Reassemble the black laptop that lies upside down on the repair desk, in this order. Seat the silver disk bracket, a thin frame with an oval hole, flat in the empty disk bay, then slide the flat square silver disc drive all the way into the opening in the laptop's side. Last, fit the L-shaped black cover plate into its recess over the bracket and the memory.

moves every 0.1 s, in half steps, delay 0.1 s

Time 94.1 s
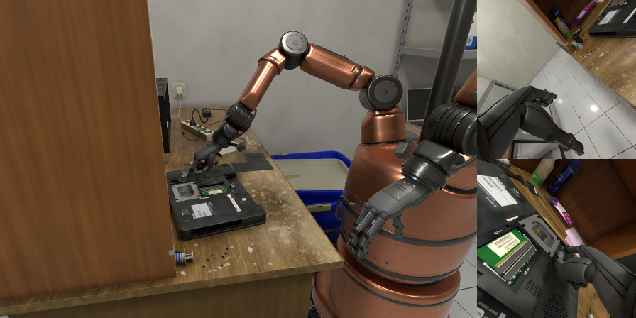C524 R472608468495600499403495475000t528566579i524593602m505534554r492532550e542519520 L557582358500600500594500533081t513510603i518411604m503411605r489410602e630480384

R501488504
R503474510500502500500
R505456526500506500500
R506446542500512500500
R509458560500522500500
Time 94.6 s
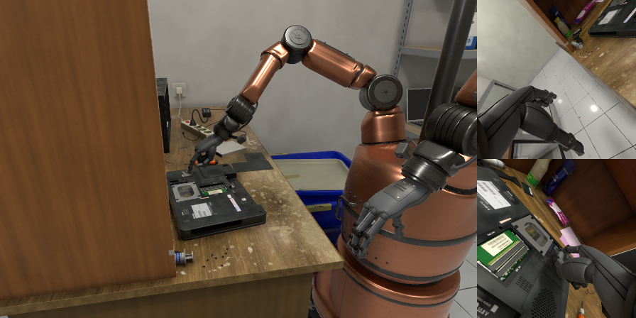C524 R473600473495600499402495480000t528566579i524593602m505534554r492532550e547512523 L557582358500600500594500533081t513510603i518411604m503411605r489410602e630480384

R512478571499530498500
R513492573499534498500
R512496571499536498500
R512498571500536500500e515490523
R512498571500536500500
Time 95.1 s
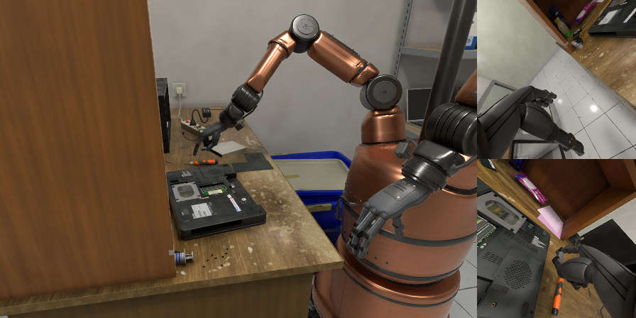C524 R476597490496600500400496507000t528566579i524593602m505534554r492532550e551506527 L557582358500600500594500533081t513510603i518411604m503411605r489410602e630480384

R512498571499536498500
R512498571499536498500
R512498571500536500500
R514498571498536501500
R514498571500536500500
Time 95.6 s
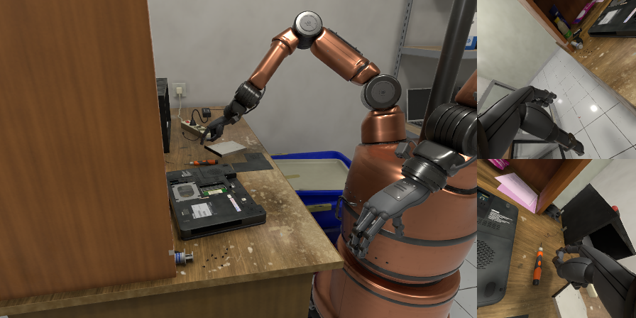C524 R479597510496600500409496540000t528566579i524593602m505534554r492532550e555504532 L557582358500600500594500533081t513510603i518411604m503411605r489410602e630480384

R512498569499536498500
R510500570499536498500
R513502573500536500500
R515508579498534501500e506508521
R513520582498532501500e503514524
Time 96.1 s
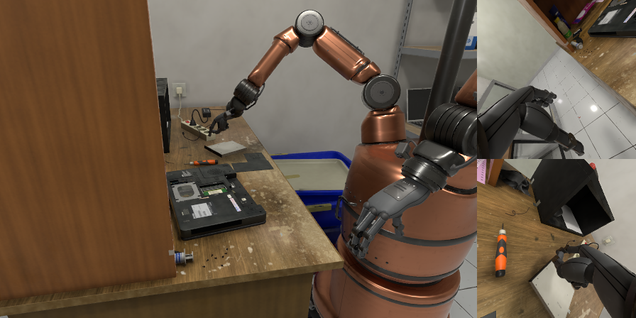C524 R482597529497600500427497569000t528566579i524593602m505534554r492532550e558503535 L557582358500600500594500533081t513510603i518411604m503411605r489410602e630480384

R513538573500524500500e496522522
R511546559500514500500
R507540540500506500500
R504526522
R503514510
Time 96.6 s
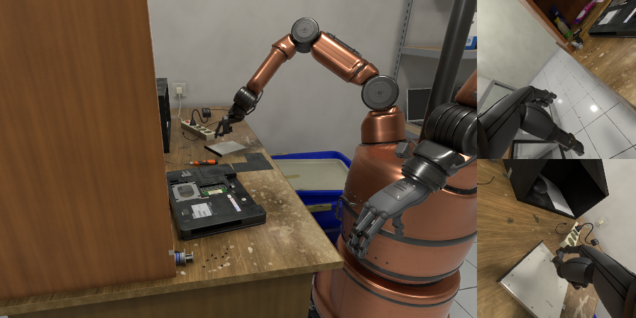C524 R485608546497600500439498579000t528566579i524593602m505534554r492532550e557509541 L557582358500600500594500533081t513510603i518411604m503411605r489410602e631480384

hold
hold
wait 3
Rt500493508i499503498m500500504r500500501
Rt499466525i497509495m500507524r500499513
Rt493432524i495514490m499533541r498517539
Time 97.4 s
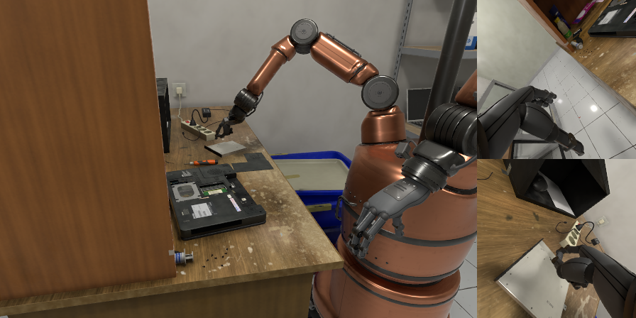C524 R485608546497600500439498579000t528563583i524594601m505533556r492532550e557509541 L557582358500600500594500533081t513510603i518411604m503411605r489410602e631480384

Rt487415505i495514490m498563537r497557545
Rt488433490i496510492m499572514r496574527
Rt493460484i498505496r500560504
Rt496484489
Rr501515492
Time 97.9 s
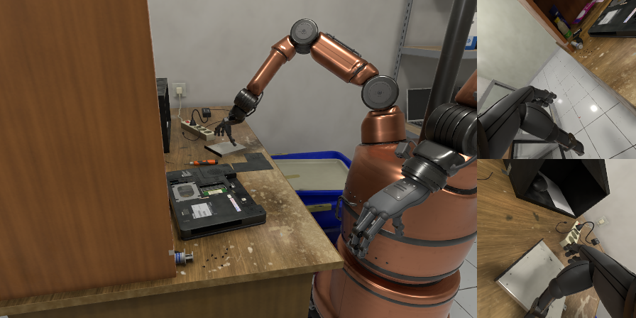C524 R485608546497600500439498579081t515471592i518610590m504609592r489603593e557509541 L557582358500600500594500533081t513510603i518411604m503411605r489410602e631480384

Rt498498497
hold
R500500500t499502501i500494504m500495504r500495504
R500506500t499504504i500494505r500495504
R498514501m500495504r500495504
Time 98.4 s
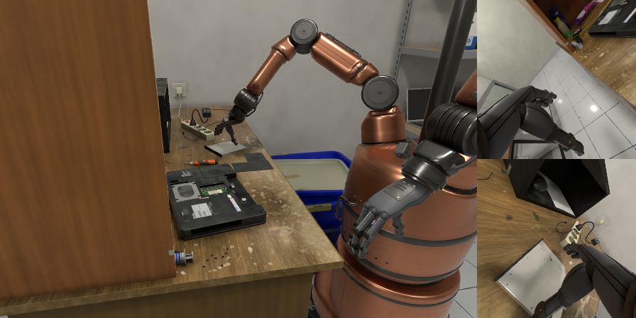C524 R485609546497600500439498579081t513471591i518606593m504607594r490607591e556509541 L557582358500600500594500533081t513510603i518411604m503411605r489410602e631480384

R498520501t500504503i500496504m500495504r500495504
R498522501i500495504m500495504r500495504
R500522500t500502501
R500520500t500503502i500497501
R500518500t500503502i500499500
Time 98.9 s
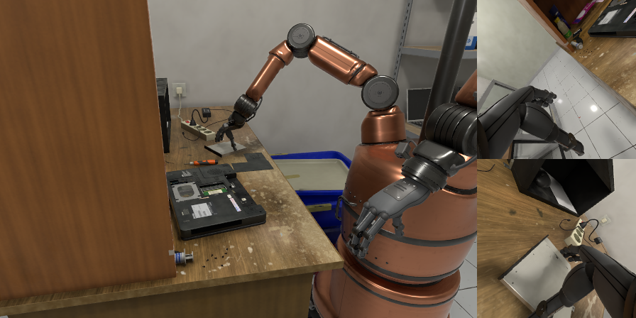C524 R485614546497600500439498579081t513475594i518600598m504602598r490601595e554513541 L557582358500600500594500533081t513510603i518411604m503411605r489410602e631480384

R500514500t500503502
R502508499i500498501m500498501
Rt500499500i500501500m500499500
Rt500500501i500501500
R501500502
hold
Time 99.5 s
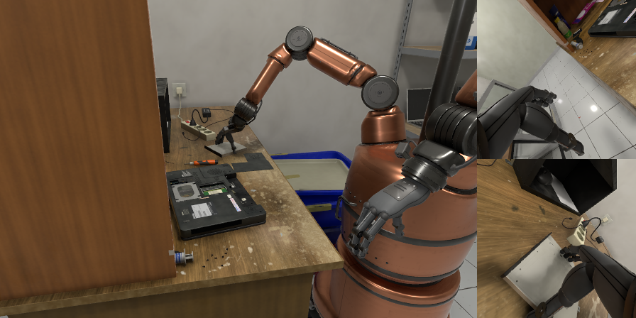C524 R485616546497600500439498579081t513478597i517600598m504600599r490601596e553515541 L557582358500600500594500533081t513510603i518411604m503411605r489410602e631480384

R500500500
R500502500
R500504500
Rm500500501
R500504500
R500506500
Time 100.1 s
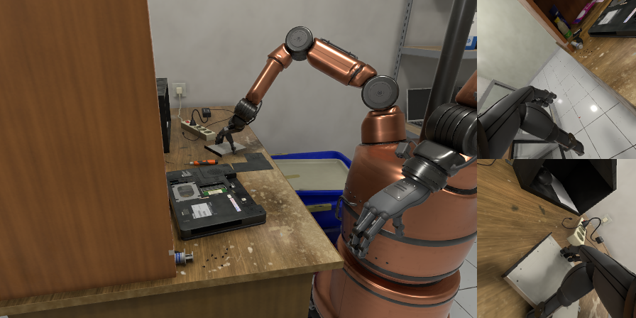C524 R484617546496600501439497579081t513478598i517600598m504601598r490601596e553515541 L558582358500600500594500533081t513510603i518411604m503411605r489410602e631480384

L500500500
Rt500508505i500488507m500488507r500488506
Rt500512506m500487507
R502506499i500491505r500490505
Rt500510504i500495502m500498499r500501500
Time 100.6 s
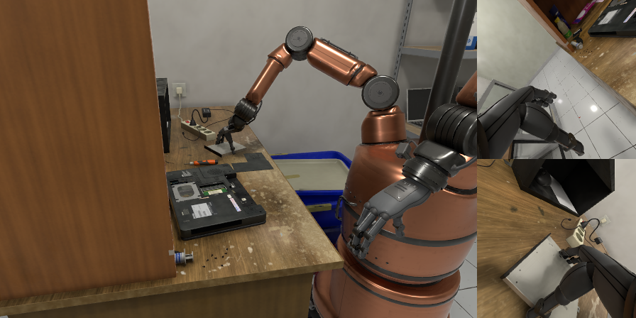C524 R484616547495600502439496579081t512481600i518596601m503599602r490594600e553515541 L558582358500600500595500533081t513510603i518411604m503411605r489410602e630480384

R503510497t500512504r500501500
R503508497r500499500
Ri500494502
R502506499
hold
Rr500499500
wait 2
Rt501513505i500492503m500498501r500499500
Ri500492503
hold
Rr501500500
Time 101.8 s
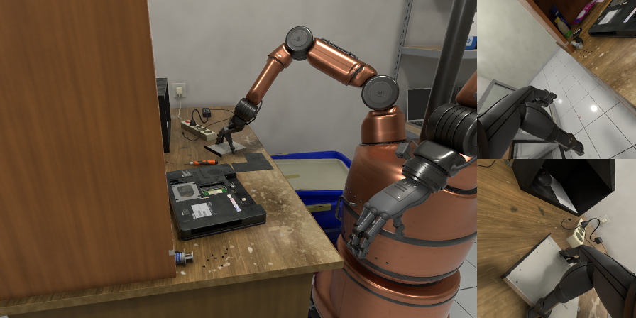C524 R484616547496600501439496579081t513482600i518597601m503597601r489596599e553515541 L558582358500600500594500533081t513510603i518411604m503411605r489410602e630480384

R502504499
R502500499
R502492499
R501480498
R502464487
R503450476t500511504i500494502m500498501r499499500
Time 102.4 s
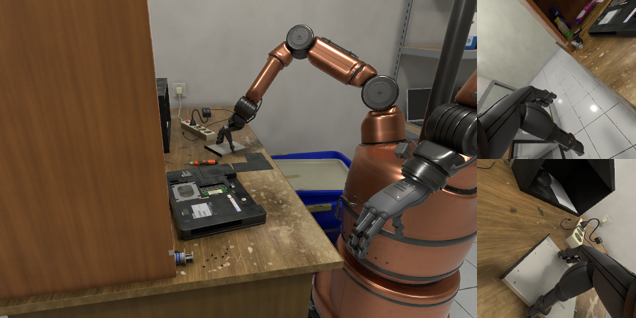C524 R484614546496600500439498579081t513486602i518593603m503596601r490596599e554513541 L557582358500600500594500533081t513510603i518411604m503411605r489410602e630481384

R502440456500498500500t499507502i500499500m500498501
R504438434500494500500t499506501i500497501m500495502
R504458434500490500500t500494499i500504499m500494504r500494503
R502484464t500492498m500495503
Rr500495503
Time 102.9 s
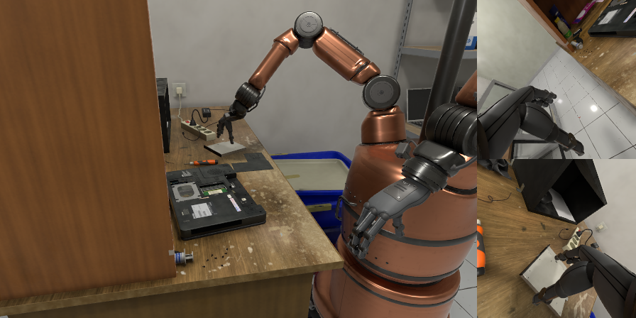C524 R486600533496600500436497577077t513498606i517583606m503592603r490594599e558503536 L558582358500600500594500533081t513510603i518411604m503411605r489410602e630480384

hold
hold
R500504506t500494497i500508495m500508496r500508496
R499510517500502500500t500486493i500518489m500517490r500516490
R497518532500504500500t500482489i500517489m500516490
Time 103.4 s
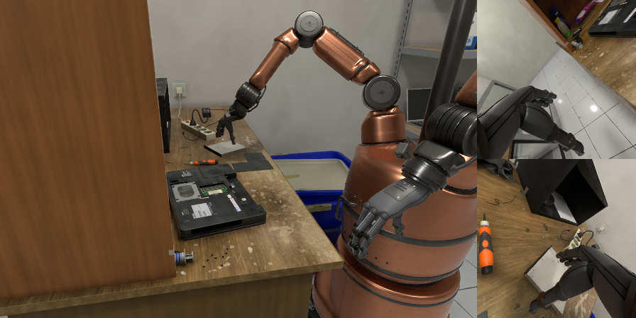C524 R485600532496600500435498576081t513490603i517589604m503590605r490591601e558503536 L558582358500600500594500533081t513510603i518411604m503411605r489410602e630480384

R496526545500504500500t499486491i500514491m500512492
R496530551500504500500t499493494i501508493m500505496r500506496
R495530549500506500500t500498497i500503497
R498522536
R500512523i500499500
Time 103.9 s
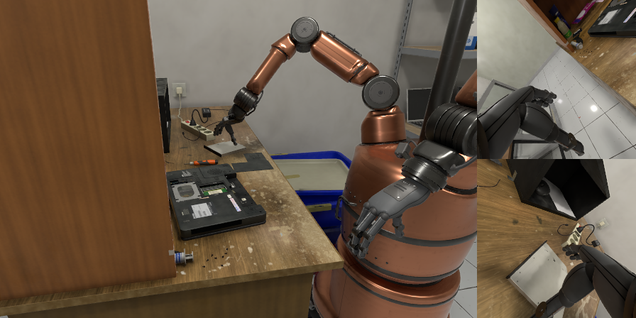C524 R484607544497600500438498579081t512472592i518608593m503607594r489607591e556508539 L558582358500600500594500533081t513510603i518411604m503411605r489410602e631480384

R499504511
hold
hold
hold
hold
R502508499497500503500t500503503i500494504m500495504r500494504
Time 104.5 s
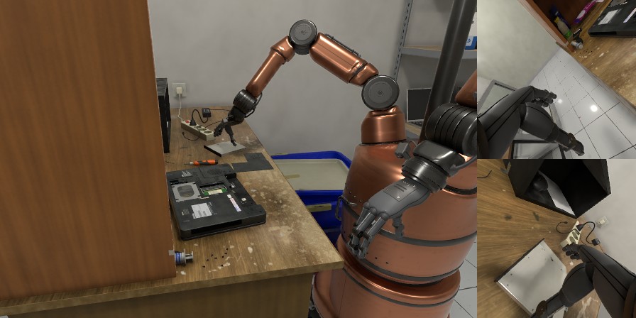C524 R484609547497600500439498579081t513472592i518607593m503607594r489608591e556510540 L557582358500600500594500533081t513510603i518411604m503411605r489410602e630480384

R502516499495500506500
R500524500497500505500t500503503i500495504m500495504r500494504
R500526500t500503502m500497502
R501524502i500499501
R501520502t500502502
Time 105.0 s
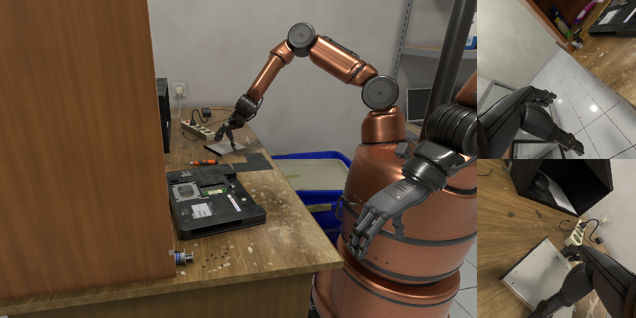C524 R484614547493600498439498579081t513475595i518601597m503602598r490602595e554512541 L557582358500600500594500533081t513510603i518411604m503411605r489410602e630480384

R500510500t500501500i500498501m500498501
Rt500508504i500494503m500496502
Rt500501500i500499500m500499500
Ri500501499
R500502500t500497499i500503498
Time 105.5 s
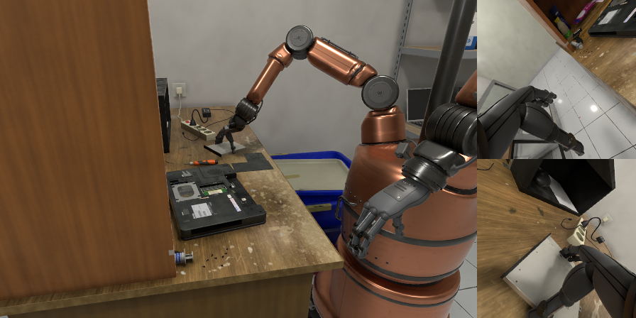C524 R484616547493600498439497579081t513481598i518597599m503601599r490601595e553514541 L558582358500600500594500533081t513510603i518411604m503411605r489410602e630480384

R500504500m500501500
Ri500501500
Rm500500501
R501506502
hold
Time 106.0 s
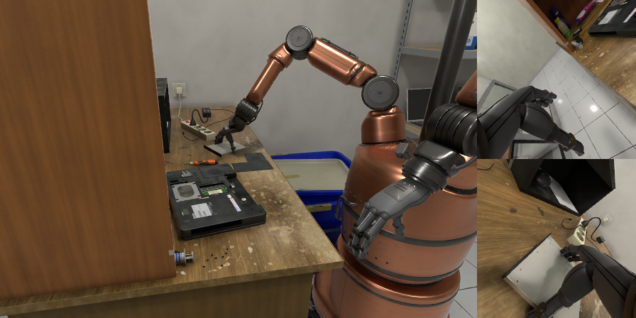C524 R484617547493600498439497579081t513478597i518601597m503602598r490601595e553514541 L558582358500600500594500533081t513510603i518411604m503411605r489410602e630480384

Rt500502501i500494504m500494504r500495504
Rt500512506i500488507m500488507r500489507
Rm500488507r500488506
R502508499t500507504i500497502m500493504r500494503
Rt500502500i500497501m500498499r500499500
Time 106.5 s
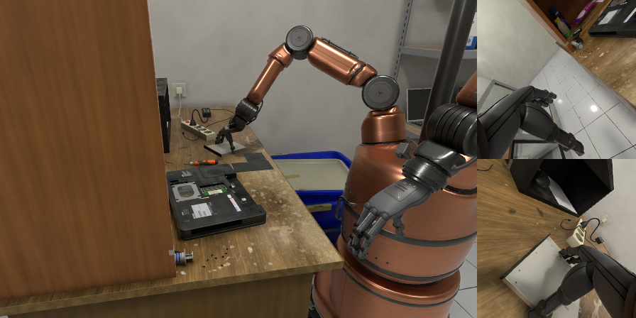C524 R484616547492600500439496579081t512481599i518595602m503599601r490594600e553514541 L558582358500600500594500533081t513510603i518411604m503411605r489410602e630480384

hold
R504508499
Rr500499500
R502506499
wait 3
Rt500505502i499493502m500496501
Rt500512504i499489503m500493502r500498501
Rt500517505i499487504m500492502r500497501
Rt500517505
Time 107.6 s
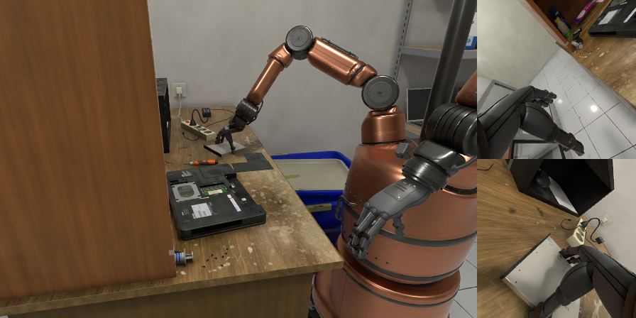C524 R484616547493600499439496579081t513483599i517595601m503599599r490595600e553514541 L558582358500600500594500533081t513510603i518411604m503411605r489410602e630480384

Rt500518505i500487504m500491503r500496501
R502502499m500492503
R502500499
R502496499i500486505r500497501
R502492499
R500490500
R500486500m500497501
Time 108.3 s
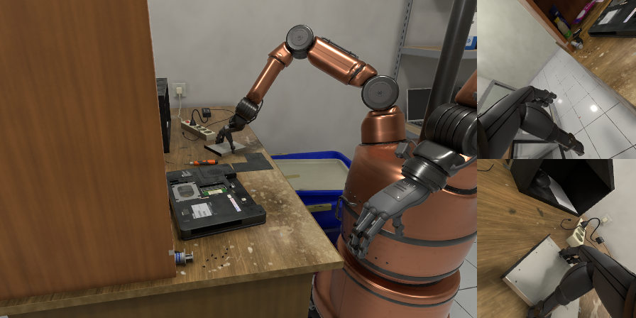C524 R484616547493600499439497579081t513484600i518595601m503595601r490595599e554513541 L557582358500600500594500533081t513510603i518411604m503411605r489410602e630481384

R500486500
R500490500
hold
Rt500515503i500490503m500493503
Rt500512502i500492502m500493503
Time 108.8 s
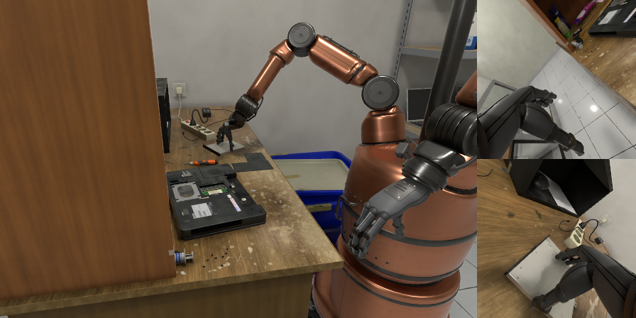C524 R484613547493600498439497579078t513497604i518582606m503592602r490592600e555512541 L558582358500600500594500533081t513510603i518411604m503411605r489410602e631480384

hold
R501500502t500499500i500503499m500502499r500503499
R501498502t501486497i500517494m500511496r500508496
R501498502t501476492i500521491m500516493r500510494
Rt500475490i500520490r500509495
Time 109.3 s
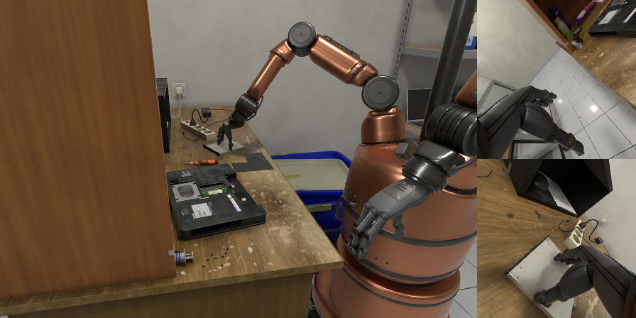C524 R484613547494600498439498579075t513499605i518582606m503590603r490595599e555511541 L557582358500600500594500533081t513510603i518411604m503411605r489410602e630481384

R500496500t498485492m500507496r500505497
Rt498494496
Rt500499499
hold
R500500500
hold
Rt500501500r500498501
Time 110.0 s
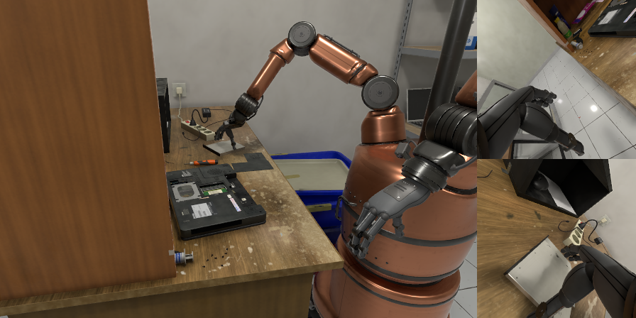C524 R484612547493600498439498579081t513476596i518602596m503603597r490603594e555511541 L558582358500600500594500533081t513510603i518411604m503411605r489410602e631480384

R497500505500502500500t500505503i500497502m500498501
R493504512499502498500t500502502i500498502
R495512512t500505502i500498501
R498520507t500499500m500499501
R499518502t500505502i500496502m500498501
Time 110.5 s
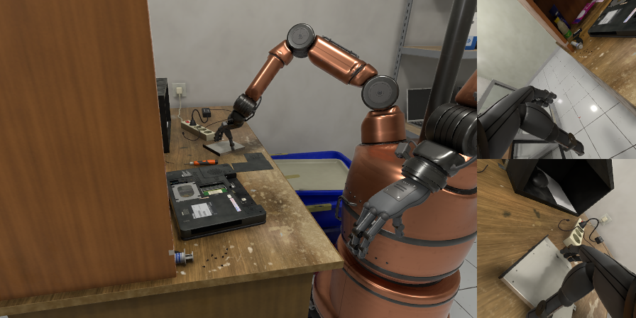C524 R483614549494600498440498580081t513480598i518600598m503601598r490602595e554512541 L557582358500600500594500533081t513510603i518411604m503411605r489410602e630480384

R498514501t500498499i500501500m500500501
R500508500i500501500
hold
hold
hold
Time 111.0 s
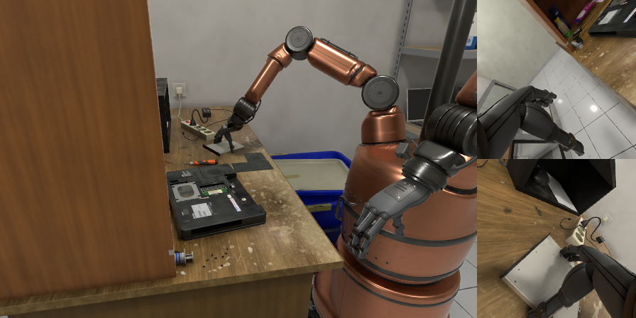C524 R483616549494600498440498580081t513479597i518600598m503601599r490602595e553515541 L558582358500600500594500533081t513510603i518411604m503411605r489410602e630480384

R502504499m500499500
R502506499t500502502i500493504m500493504r500494504
Rt500512507i500488507m500487507r500488507
Rt500504502i500498501m500498501r500494504
Rt500507502i500498500m500497500r500497502
Rt500508502i500497500m500497499r500498500
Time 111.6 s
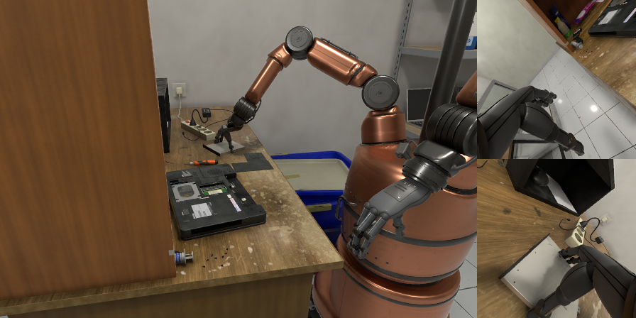C524 R483616549493600499440497580081t513481600i518596601m503600601r490594600e553515541 L558582358500600500594500533081t513510603i518411604m503411605r489410602e630480384

Ri500494502m500494502
Rt500510504i500493502
Rt500509503i500493502r500499500
Ri500495501
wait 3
R501506498
R501504498
R502502499
